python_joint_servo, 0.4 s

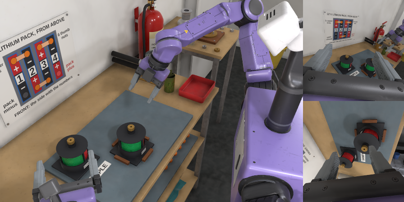R joints 162 36 45 115 106 72 137, 473 -129 244, 40 11 -91, -91 21 -37, 70. L joints 139 90 65 105 -6 -58 140, 507 304 365, 52 -85 -7, -85 -52 -1, 94. Torso joints 670. Base. Camera 234 631 849, 20 -75 -63, -97 -26 0
right.servo_j([2.828, 0.630, 0.787, 2.003, 1.846, 1.259, 2.386])
right.gripper.move(0.070)
left.servo_j([2.420, 1.577, 1.135, 1.828, -0.096, -1.015, 2.444])
left.gripper.move(0.094)
torso.move(0.670)
base.move(0.000, 0.000, 0.000)

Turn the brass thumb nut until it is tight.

right.servo_j([2.832, 0.648, 0.793, 2.012, 1.829, 1.264, 2.380])
left.servo_j([2.420, 1.577, 1.136, 1.830, -0.099, -1.013, 2.445])
